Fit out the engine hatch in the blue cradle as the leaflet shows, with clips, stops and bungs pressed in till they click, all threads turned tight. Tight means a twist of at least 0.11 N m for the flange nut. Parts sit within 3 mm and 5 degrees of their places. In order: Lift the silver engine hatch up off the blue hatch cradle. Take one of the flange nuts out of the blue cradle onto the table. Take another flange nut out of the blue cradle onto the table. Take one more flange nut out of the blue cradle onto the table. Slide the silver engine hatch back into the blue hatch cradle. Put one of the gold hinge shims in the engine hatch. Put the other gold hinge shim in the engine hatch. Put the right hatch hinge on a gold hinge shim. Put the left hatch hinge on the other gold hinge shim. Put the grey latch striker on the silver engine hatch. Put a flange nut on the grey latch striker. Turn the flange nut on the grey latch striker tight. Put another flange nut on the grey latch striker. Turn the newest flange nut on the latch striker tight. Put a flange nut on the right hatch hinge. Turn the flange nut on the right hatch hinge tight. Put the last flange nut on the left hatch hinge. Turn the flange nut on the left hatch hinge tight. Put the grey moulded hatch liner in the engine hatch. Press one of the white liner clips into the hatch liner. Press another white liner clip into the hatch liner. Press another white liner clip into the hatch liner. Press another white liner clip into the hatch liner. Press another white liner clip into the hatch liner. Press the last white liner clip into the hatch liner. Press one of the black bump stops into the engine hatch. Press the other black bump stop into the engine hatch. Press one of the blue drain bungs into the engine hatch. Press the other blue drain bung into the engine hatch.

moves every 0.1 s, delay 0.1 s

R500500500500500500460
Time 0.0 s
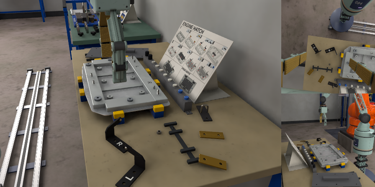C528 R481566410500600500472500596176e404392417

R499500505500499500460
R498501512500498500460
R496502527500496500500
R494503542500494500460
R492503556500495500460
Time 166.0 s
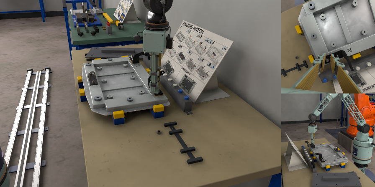C528 R515615478501600500523500597022e433449453

R525501495
R516502502
R499502508
R481500509
R476499505
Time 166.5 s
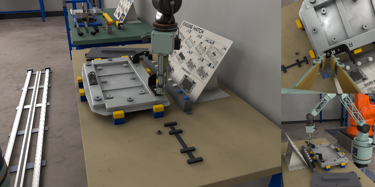C528 R521615478499600500523500597022e437452453

R484499499
R501500493
R519501491
R524501494
R517502501
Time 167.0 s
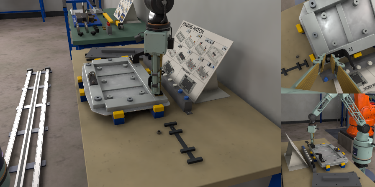C528 R518615477500600500523500597022e435450452

R499502508
R481501510
R475499505
R483499499
R501500493
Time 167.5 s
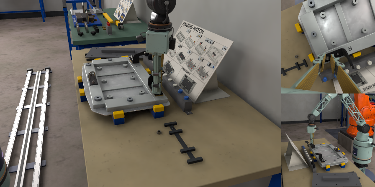C528 R516615479500600500523500597022e434450454

R519500491
R523501494
R513501499
R499502504
R491501504
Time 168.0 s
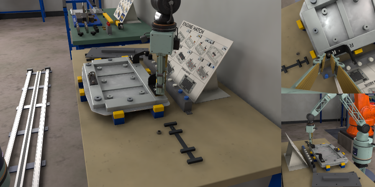C528 R521615477499600500523500597022e437452453

R490500503
hold
hold
hold
R507499499
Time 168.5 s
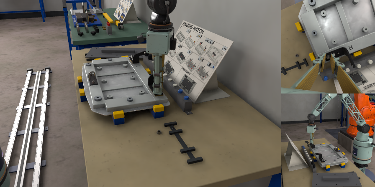C528 R519615478500600500523500597022e436450453

R513499498
R512500500
R503500503
R487500507
R475500507
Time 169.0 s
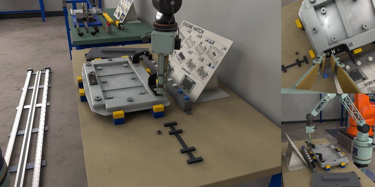C528 R522615478499600500523500597022e438452453

R477502502
R492502494
R512501491
R524499492
R522501498
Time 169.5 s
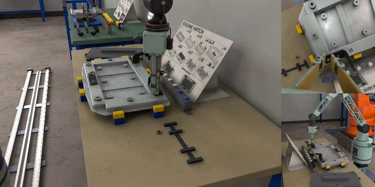C528 R518615477501600500523500597022e436451452

R508501506
R488501510
R476500508
R478502501
R491501495
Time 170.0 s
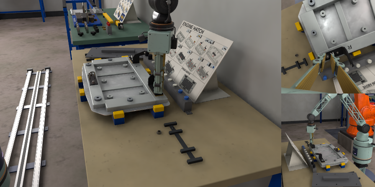C528 R518615479500600499523501597022e435450454

R511501491
R523500492
R521501498
R508501506
R489501510
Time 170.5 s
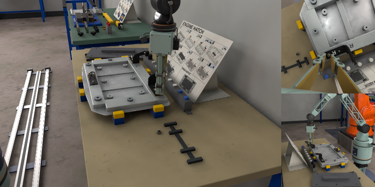C528 R522615476499600500523500597022e438452452

R476500508
R477501502
R491501495
R511501491
R523500492
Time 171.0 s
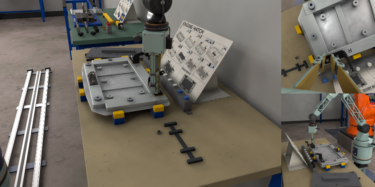C528 R515615478501600500523500597022e433449453

R519501497
R505501503
R494500505
R490500504
hold
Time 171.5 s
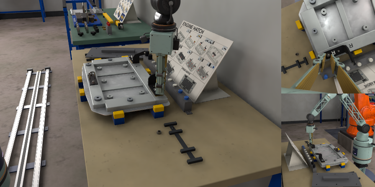C528 R520615478500600500523500597022e436451453

hold
R500500499
hold
R499500500500498500500
R500500500500485500500
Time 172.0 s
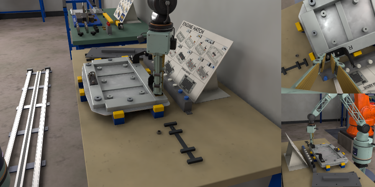C528 R519615478500600500523500597022e436451453

R500499500500471500500
R500499500500464500500
R499499500500465500478
R499500500500477500500
R500500500
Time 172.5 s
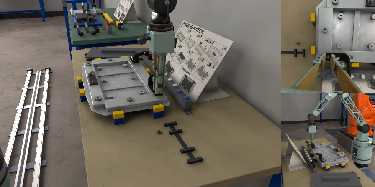C528 R518615478500600500477500597022e435450453

hold
hold
hold
hold
hold
R500500500500513500500
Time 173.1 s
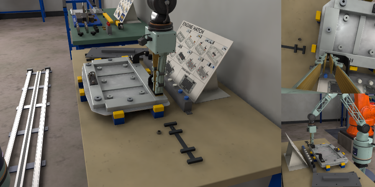C528 R518615478500600500470500595012e435450453

R500500500500527500500
R500500500500534500500
R500500500500534500500
R500500500500533500500
R500500500500531500500
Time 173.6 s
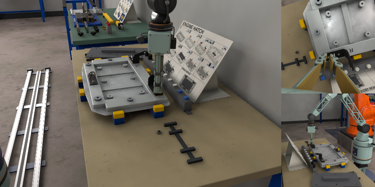C528 R518615478500600500524500597012e435450453

R500500500500520500500
R500500500500508500500
hold
hold
R500500500500512500500
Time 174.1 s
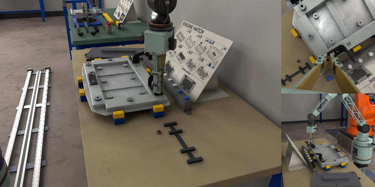C528 R518615478500600500541500591012e435450453

R500500500500525500500
R500500500500531500500
R500500500500529500500
R500500500500518500500
R500500500500508500500
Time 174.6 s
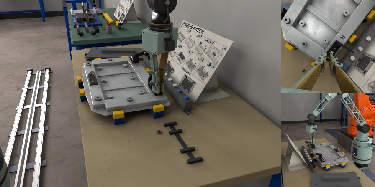C528 R518615478500600500574500567013e435450453

hold
hold
R500500500500501500510
R500500500500500500507
hold
hold
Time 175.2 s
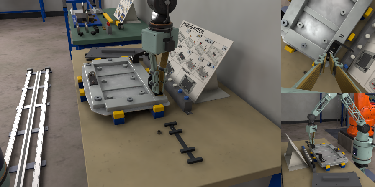C528 R518615478500600500575500566019e435450453

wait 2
R500493500
R500485499500500500508
R500474497500498500500
R500469493500496500500
R500472485500493500500
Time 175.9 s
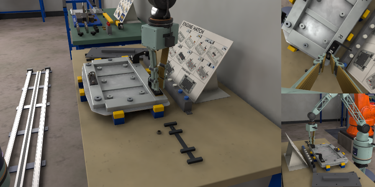C528 R518610477500600500575500566020e432448452

R499482475500490501500
R499499463500486501500
R499511453500483501500
R499523447500481500500
R498530446499480500500
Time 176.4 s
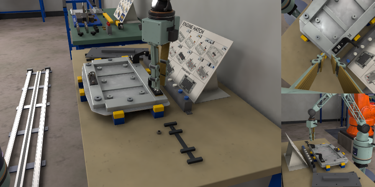C528 R518605460500600501557499582028e430444440

R498533448499479500500
R498534451499480500500
R498531458498484500500
R498526467498489499500
R500519480
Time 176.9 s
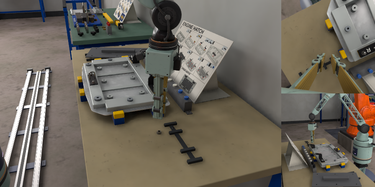C528 R517620437499600502529499596028e438449430

R500514490
R500507497
hold
hold
hold
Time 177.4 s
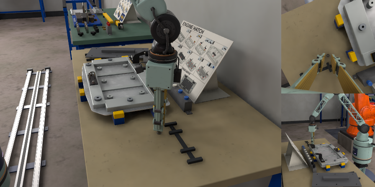C528 R517626431500600500524500597028e441451428

hold
R500503500500495500500
R501507500500491500500
R501511500500488500500
R500511500500487500500
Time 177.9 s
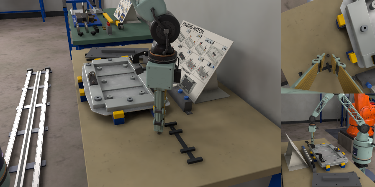C528 R517628431500600500516500599028e442453428

R499511500500491500500
R500510500
hold
hold
hold
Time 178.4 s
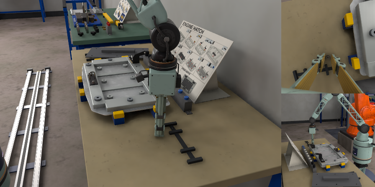C528 R517632431500600500506500600028e445455428

R500500500500500500472
hold
hold
hold
hold
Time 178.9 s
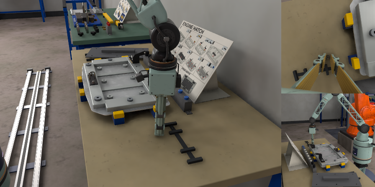C528 R517632431500600500506500600013e445455428

hold
hold
hold
R500492500
R500481500
R500462500
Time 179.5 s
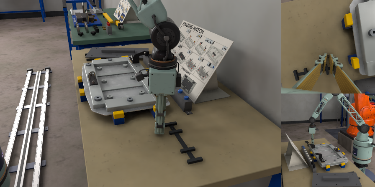C528 R517630431500600500506500600012e444454428

R499450502500499500500
R497443511500495501500
R496445523500490501500
R493456541500482502500
R490466555500475502500
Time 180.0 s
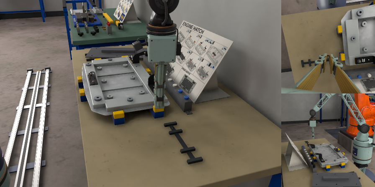C528 R515602440501600500492500600012e426440432

R488479565500470501500
R487487568500467501500
R487494570501466501500
R487497571502466501500
R486498571502466501500
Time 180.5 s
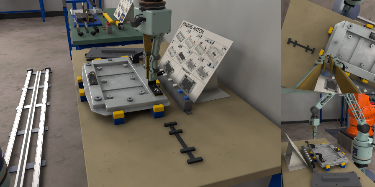C528 R510595470501600498444502583012e420438445

R486498571502465501500
R487499570502465501500
R487498570502466501500
R486498571503467501500
R486498571502467501500
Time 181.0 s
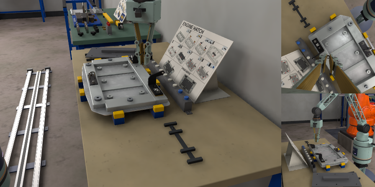C528 R502593509501600498405501530012e416441466

R487499571502466501500
R487499571502467501500
R487499570502467501500
R486499571502467501500
R486501571502468501500
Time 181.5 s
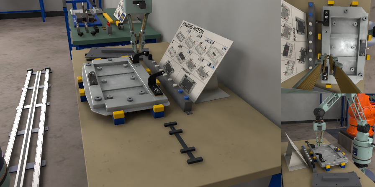C528 R495592545500600498404499471012e415447485

R487506570503469500500
R488516567503471500500
R488525562502474500500
R491535548502481500500
R494539532502489500500
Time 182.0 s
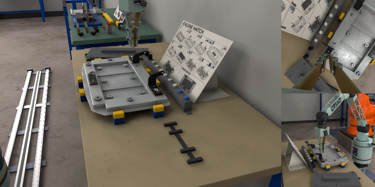C528 R489600577500600497428498431012e416460505

R497533516503495500500
R498523507503498500500
R499511501
hold
hold
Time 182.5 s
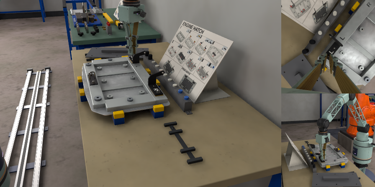C528 R488611581500600500431500427012e419464509

hold
hold
R500502500
R500504500
R500506500
R500506500
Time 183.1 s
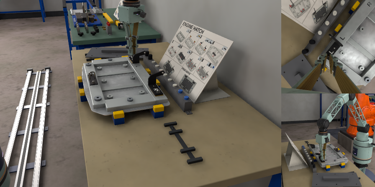C528 R488611581500600500431500428012e419465509

R500505500
R500504500
R500503500
R500503500500502499500
R500502500500514499500
